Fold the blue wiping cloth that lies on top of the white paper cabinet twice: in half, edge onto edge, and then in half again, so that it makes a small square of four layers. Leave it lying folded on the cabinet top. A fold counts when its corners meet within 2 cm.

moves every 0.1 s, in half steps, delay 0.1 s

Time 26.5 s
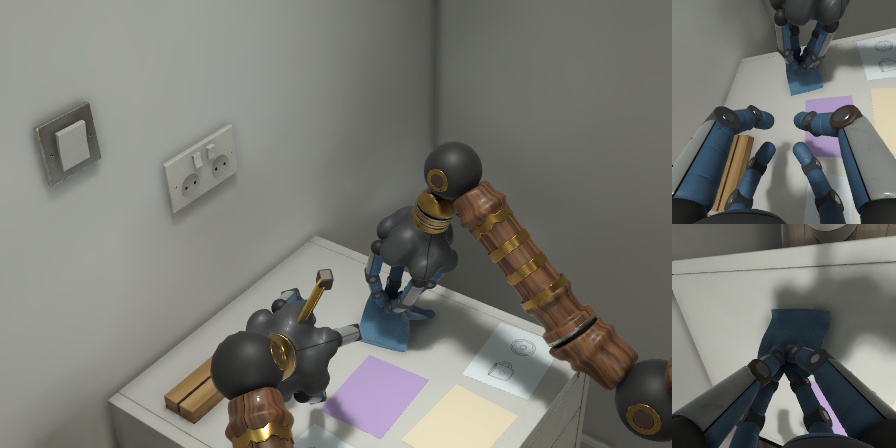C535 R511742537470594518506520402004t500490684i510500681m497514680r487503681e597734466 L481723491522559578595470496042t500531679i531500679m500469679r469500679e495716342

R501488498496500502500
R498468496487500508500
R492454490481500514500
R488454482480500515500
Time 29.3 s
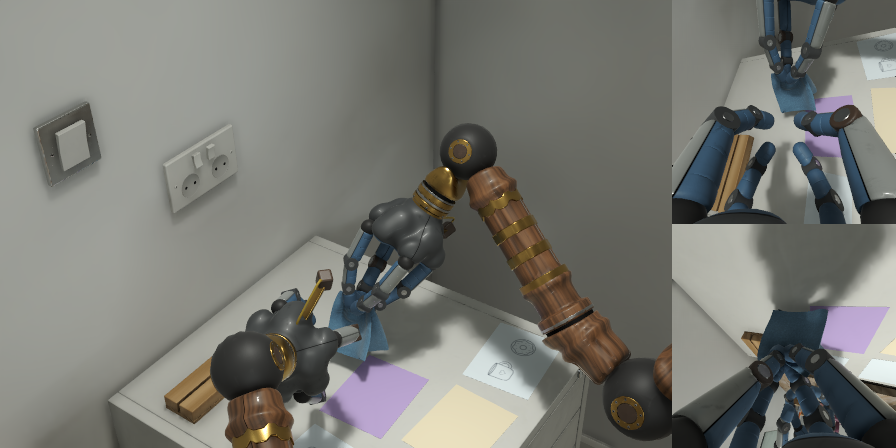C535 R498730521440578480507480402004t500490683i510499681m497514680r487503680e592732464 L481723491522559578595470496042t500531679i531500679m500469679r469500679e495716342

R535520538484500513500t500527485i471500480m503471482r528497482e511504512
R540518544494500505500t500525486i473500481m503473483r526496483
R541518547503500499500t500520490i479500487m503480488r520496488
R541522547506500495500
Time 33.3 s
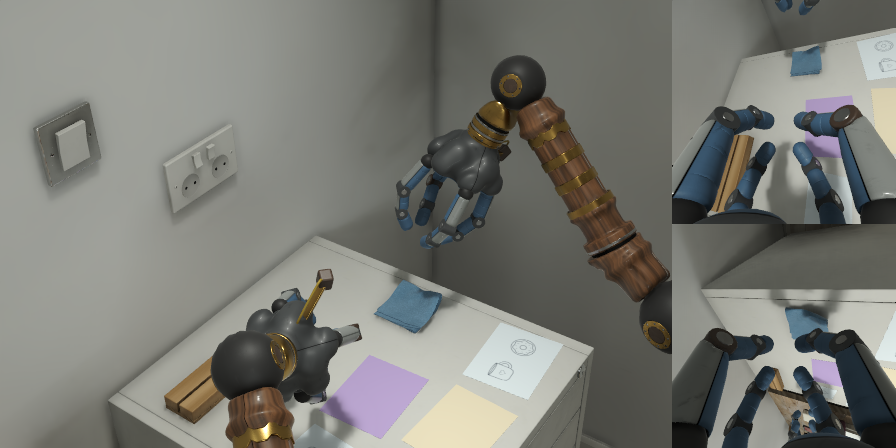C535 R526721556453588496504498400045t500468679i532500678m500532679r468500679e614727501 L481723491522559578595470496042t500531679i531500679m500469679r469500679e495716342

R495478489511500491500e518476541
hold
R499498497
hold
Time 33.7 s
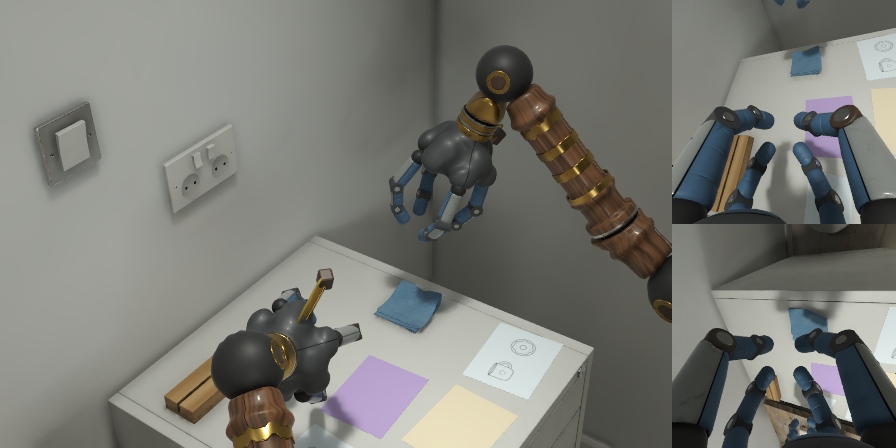C535 R525717554459591505504507400045t500468679i532500678m500532679r468500679e619722509 L481723491522559578595470496042t500531679i531500679m500469679r469500679e495716342

hold
hold
R502498497
hold
hold
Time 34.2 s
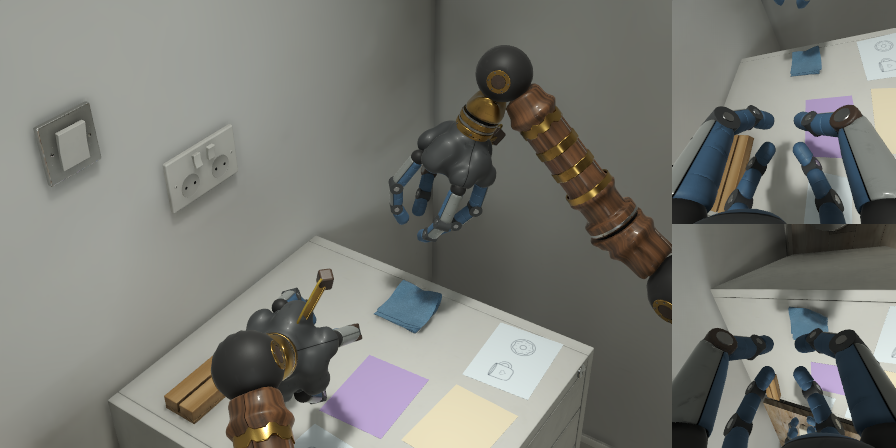C535 R525716554459591504505507400045t500468679i532500678m500532679r468500679e619723509 L481723491522559578595470496042t500531679i531500679m500469679r469500679e495716342

hold
hold
R501498498
hold
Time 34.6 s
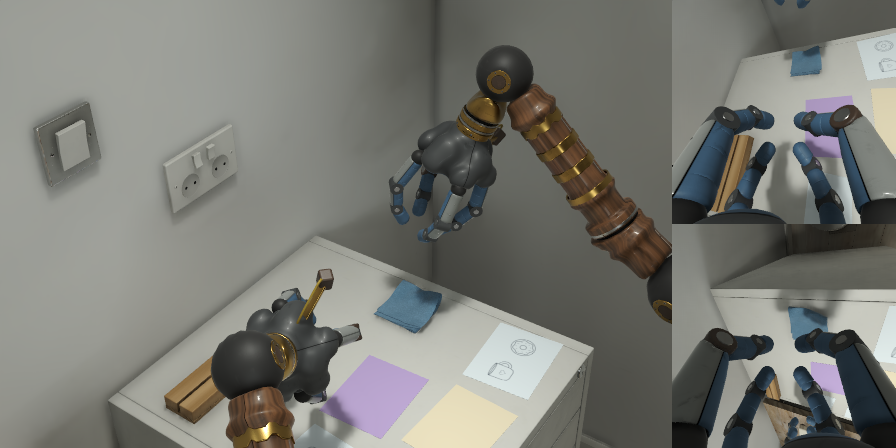C535 R525716554459591504505506400045t500468679i532500678m500532679r468500679e619723509 L481723491522559578595470496042t500531679i531500679m500469679r469500679e495716342

hold
hold
hold
hold
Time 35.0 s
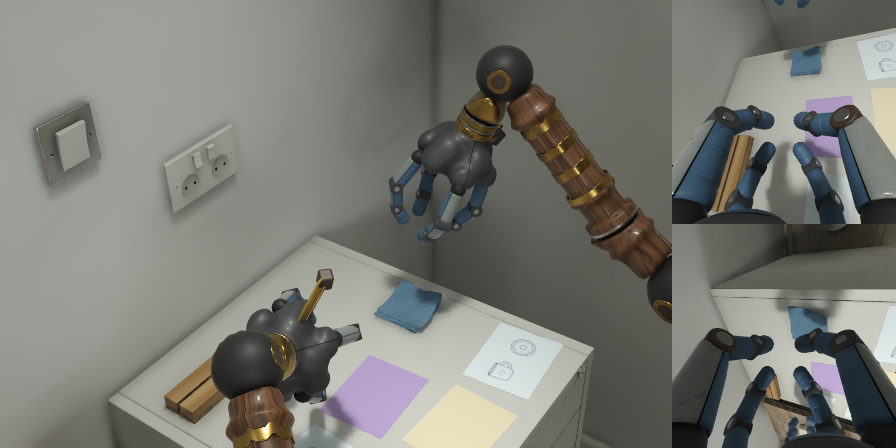C535 R525716554459591504505506400045t500468679i532500678m500532679r468500679e618723509 L481723491522559578595470496042t500531679i531500679m500469679r469500679e495716342

done
